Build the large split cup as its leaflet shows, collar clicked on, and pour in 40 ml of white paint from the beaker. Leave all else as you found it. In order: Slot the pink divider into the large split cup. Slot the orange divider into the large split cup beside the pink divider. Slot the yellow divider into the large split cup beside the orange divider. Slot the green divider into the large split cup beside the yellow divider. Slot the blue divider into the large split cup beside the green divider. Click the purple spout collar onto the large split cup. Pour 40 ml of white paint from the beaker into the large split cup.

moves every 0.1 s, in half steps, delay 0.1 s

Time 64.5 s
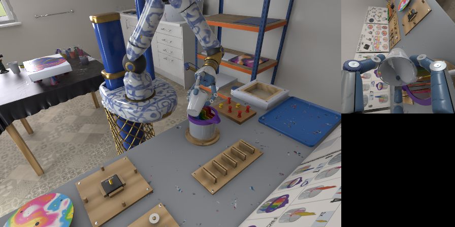C535 R521594412460540417518592536057t500462646i529518646m468519647e497505466

R501504502493500505500
R501504502493500503500
R501502502493500503500t499507499
R501500502493500503500t499507499
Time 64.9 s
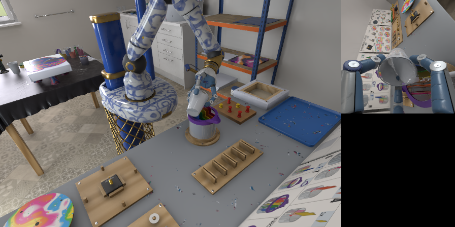C535 R521595412459535416515594531057t500462646i529518646m468519647e500508466

R501500502493500503500t499507499
R501502502493500503500t499507498i478494492
R501502502493500503500t499507498
R501502502493500503500t499507498
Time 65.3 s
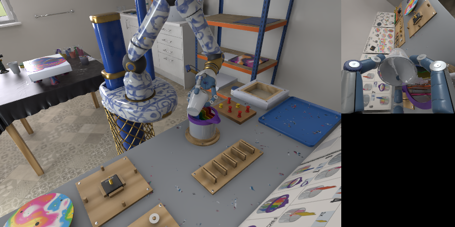C535 R522595412458529414513596526058t500462646i529518646m468519647e503509467

R501500502493500503500t499507498
R501500502493500503500t499507499
R499500503493500503500t499507499
R501500502493500503500t499507499
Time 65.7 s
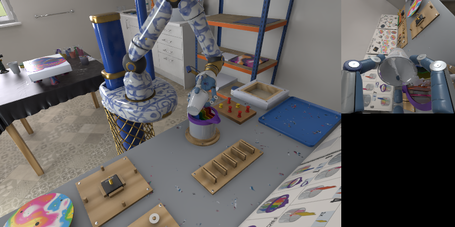C535 R522595413458524412511597521058t500462646i529518646m468520647e506512467

R501498502495500502500t499507498
Rt499507498
Rt499507498
Rt499507499
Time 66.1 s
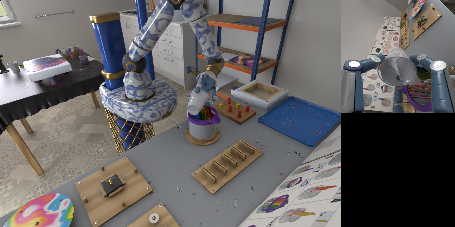C535 R522595413457520412509598518058t500462646i529518646m468520647e508513468

Rt499507499m526492491
Rt499507499
Rt499507498
Rt499507498
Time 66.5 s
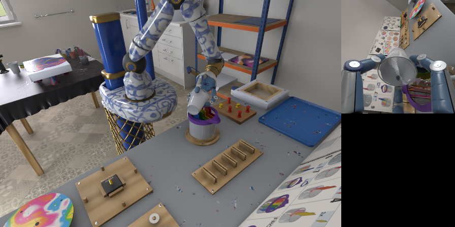C535 R522595413457520412509598518058t500462646i530518646m468520647e508513468

Rt499507498
Rt499507499
Rt499507499
Rt499507499
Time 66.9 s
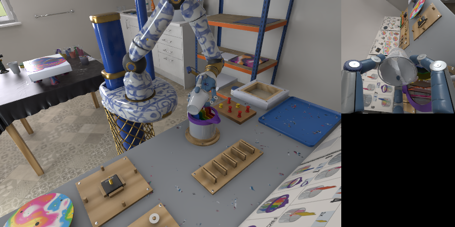C535 R522595413457520412509598518058t500462646i530518646m468520647e508513468

Rt499507498
Rt499507498
R499498498507500497500t499507498
R498498495520500491500
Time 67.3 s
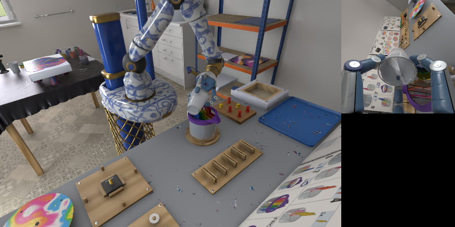C535 R522595413457520412509598518058t500462646i530518646m468520647e508513468

R497494493529500487500
R499488494532502484500t499507499
R503484497532500484500t499507499
R503482497532500484500
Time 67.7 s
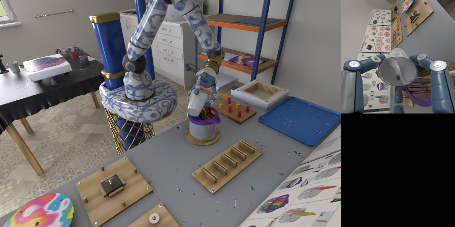C535 R522595412459539417517592535058t500462646i530518646m468520647e498506466

R503480497533500485500t499507498
R504480498533500485500t499507498
R504480498530500484500t499507498
R504482498530500484500t499507498
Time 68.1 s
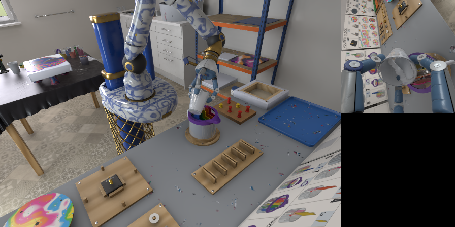C535 R523591412465562429527579556058t500462646i530518646m468520647e485500466

R504486498523500488500
hold
Rt499507499
Rt499507499
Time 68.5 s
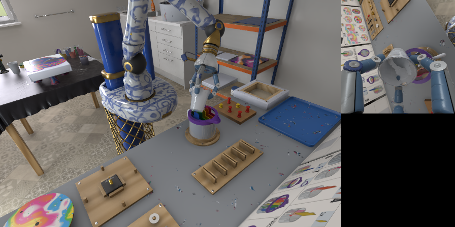C535 R523589412471574440533567567058t500462646i530518646m468520647e477497467

Rt499507499
Rt499507498
Rt499507498
Rt499507498
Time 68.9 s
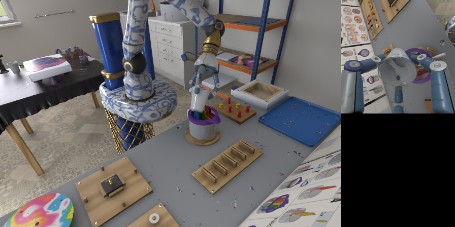C535 R523589412471574440533567567058t500462646i530518646m468520647e477497467

Rt499507498
hold
Rt499507499
Rt499507499
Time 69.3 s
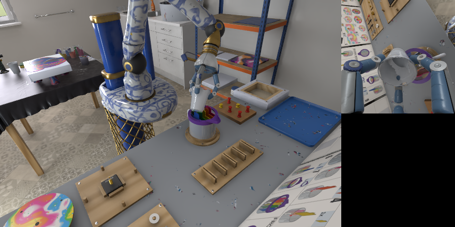C535 R523589412471574440533567567058t500462646i530518646m468520647e477497467

Rt499507499
Rt499507498
Rt499507498i478494493
Rt499507498
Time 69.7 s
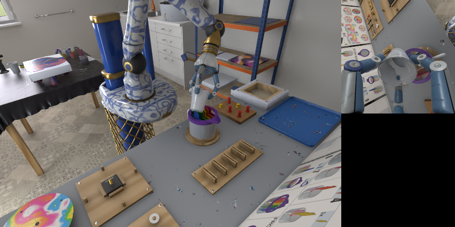C535 R523589412471574440533567567058t500462646i530518646m468520647e477497467

R499498498504500498500t499507498
R498494496515500494500t499507498
R498490495526500489500t499507499
R495488493530500484500t499507499
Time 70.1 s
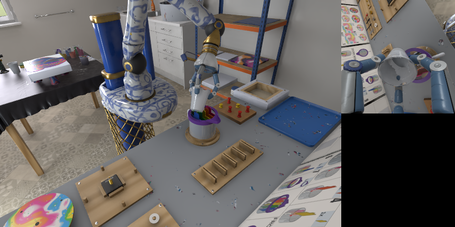C535 R523589412472578443534563570058t500462646i530518646m469520647e476497467

R495490493532500484500t499507499
R494492492532500484500t499507498
R494494485532500484500t499507498
R492496473530500484500t499507498
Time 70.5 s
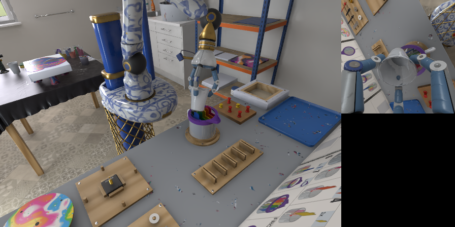C535 R523588411482591463540542582058t500462646i530518646m469520647e469495467

R492498453527500486500t499507498
R491500425524500489500t499507498
R491502406522500490500t499507499
R492504398521498488500t499507499
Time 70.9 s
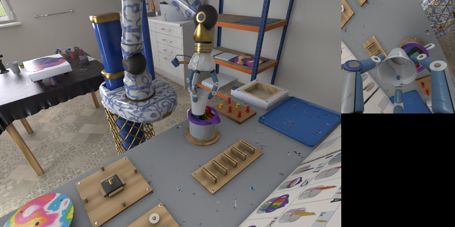C535 R521587402491598482543520588058t500462646i530518646m469520647e470496462

R490508397519498489500t499507499
R487516401516500491500t499507498
R486526404510500493500t499507498
R486534408505500496500t499507498m525491491
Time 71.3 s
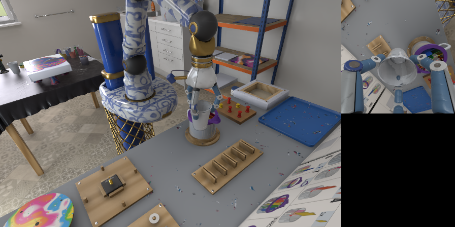C535 R520589381498600497543503590058t500462646i530518646m469520647e477502446

R483540413t499507498
R484546415t499507499
R482548416t499507499
R484548415t499507499
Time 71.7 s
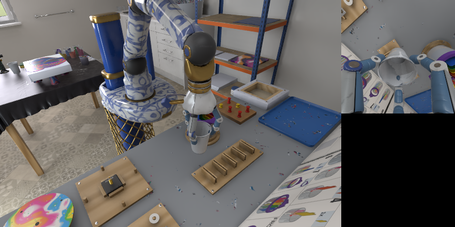C535 R516597362500600501544499590058t500462646i530518646m469520647e481512430

R483548418498500501500t499507498
R484550420t499507498
R488552429t499507498
R492556453t499507498
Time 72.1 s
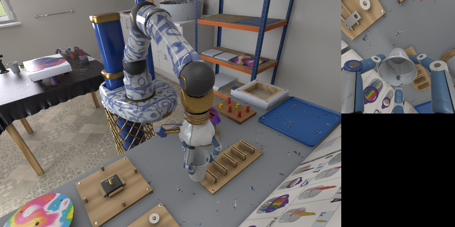C535 R513607344500600501544499590058t500462646i530518646m469520647e483525416

R497554477t499507498
R499544494t499507499
R500532500t499507499
R501524502t499507499i478495493
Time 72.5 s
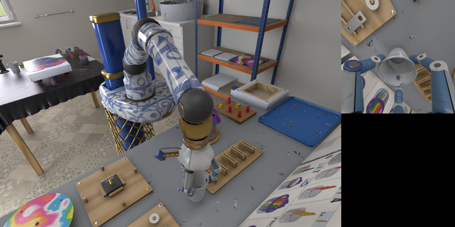C535 R512619337500600501544500590058t500462646i530518646m469520647e483534409

R501518502t499507498
Rt499507498
Rt499507498
Rt499507498
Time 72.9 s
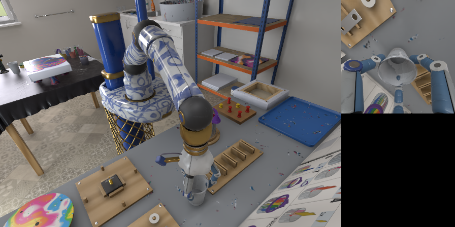C535 R512623338500600500544500590058t500462646i530518646m469520647e484535409

Rt499507499
R500500500t499507499
Rt499507499
Rt499507498
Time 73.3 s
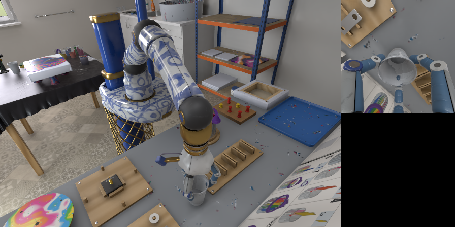C535 R512623338500600500544500590058t500462646i530518646m469520647e484534409

Rt499507498
Rt500504499i489497497m513495496
R500500500t500500501i499500500m501500500
R500502500t500499500i501500500m499500500
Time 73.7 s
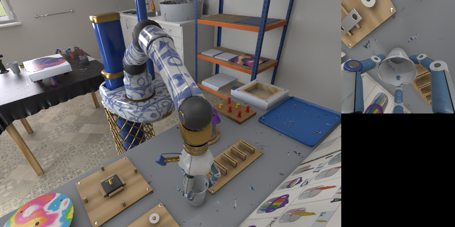C535 R512623338500600500544500590058t500462646i530518646m468520647e484534409

Rt500498500i501501500m499501500
Rt500498500i501501500m499501500
Rt500497500i501501500m499501500
R500498500t500492500i509506500m493504500
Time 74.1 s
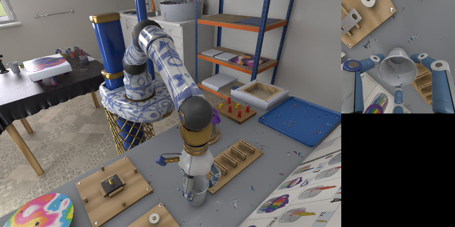C535 R512623338500600500544500590063t500459646i533519647m466521647e484535409

R500496500t500487500i513508500m488506500
R500484500t500484500i516509500m485507500
R500466500t500488500i512506500m488506500
R500446500t500494500
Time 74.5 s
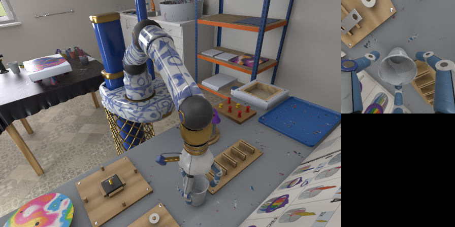C535 R512622338500600500544500590089t500446647i545526647m455527647e483534409

R500432500
R497424503
R493420510
R487420519
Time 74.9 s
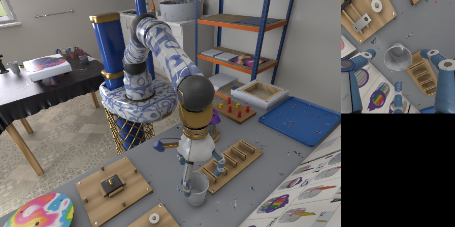C535 R512608338500600500544500590103t500440647i551529647m449530647e482530412

R478418529e488454536
R473426534e487454539
R478446529
R486468517
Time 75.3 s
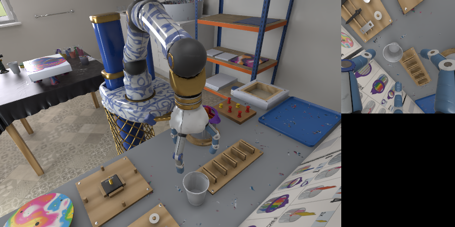C535 R508591343500600499544501590103t500440647i551529647m449530647e479521419

R494488507
hold
R500500500
hold
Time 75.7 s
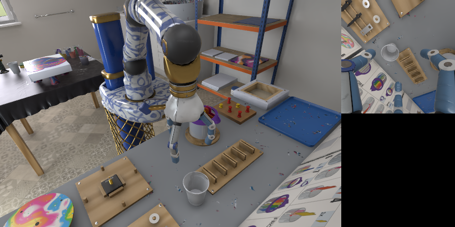C535 R506588345500600500544500590103t500440647i551529647m449530647e478518421

hold
hold
hold
hold
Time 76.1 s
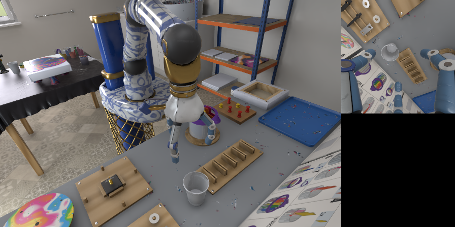C535 R506587345500600500544500590103t500440647i551529647m449530647e478518421

hold
hold
hold
hold
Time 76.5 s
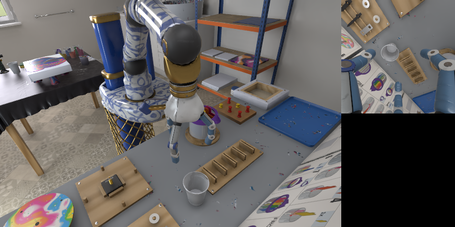C535 R506587345500600500544500590103t500440647i551529647m449530647e478518421

hold
hold
hold
hold
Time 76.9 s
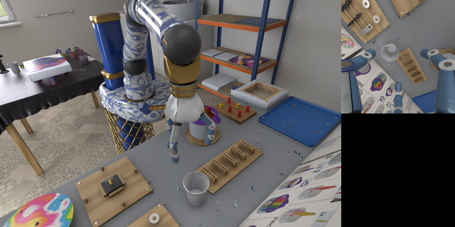C535 R506587345500600500544500590103t500440647i551529647m449530647e478518421

done
